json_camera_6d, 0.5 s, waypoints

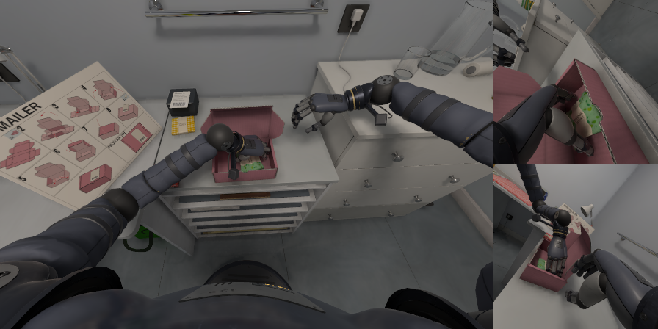R 180 -122 589, -43 49 76, -90 -32 -31, 35, tips 15 22 124, 21 72 126, 4 72 125, -13 72 121, -28 75 109. L 16 -20 687, -9 29 95, -97 17 -14, 96, tips 15 13 123, 21 -104 125, 4 -106 125, -12 -107 122, -28 -104 103. Base. Camera 1356, 0 -57 -82
{"right": {"position": [0.180, -0.122, 0.589], "rotation": [-0.091, 0.814, -0.574, -0.896, -0.318, -0.309], "gripper": 0.035, "thumb": [0.015, 0.022, 0.124], "index": [0.021, 0.072, 0.126], "middle": [0.004, 0.072, 0.125], "ring": [-0.013, 0.072, 0.121], "little": [-0.028, 0.075, 0.109]}, "left": {"position": [0.016, -0.020, 0.687], "rotation": [0.208, 0.940, -0.269, -0.974, 0.175, -0.144], "gripper": 0.096, "thumb": [0.015, 0.013, 0.123], "index": [0.021, -0.104, 0.125], "middle": [0.004, -0.106, 0.125], "ring": [-0.012, -0.107, 0.122], "little": [-0.028, -0.104, 0.103]}, "base": [0.000, 0.000, 0.000]}

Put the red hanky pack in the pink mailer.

{"right": {"position": [0.180, -0.121, 0.589], "rotation": [-0.091, 0.814, -0.574, -0.896, -0.318, -0.309], "gripper": 0.035, "thumb": [0.015, 0.021, 0.124], "index": [0.021, 0.072, 0.125], "middle": [0.004, 0.072, 0.125], "ring": [-0.013, 0.073, 0.121], "little": [-0.027, 0.075, 0.109]}, "left": {"position": [0.009, -0.037, 0.617], "rotation": [0.213, 0.940, -0.267, -0.973, 0.179, -0.145], "gripper": 0.096, "thumb": [0.015, 0.013, 0.123], "index": [0.021, -0.107, 0.124], "middle": [0.004, -0.106, 0.125], "ring": [-0.012, -0.107, 0.122], "little": [-0.028, -0.105, 0.102]}, "base": [0.000, 0.000, 0.000]}
